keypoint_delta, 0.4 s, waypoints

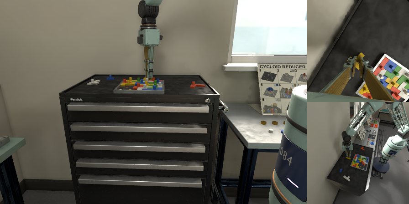R -25 196 1122, 0 100 0, 39 0 -92, 11. Base. Camera 232, 0 31 95, 100 0 0

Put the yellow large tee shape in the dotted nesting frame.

R499474496504499490496499511
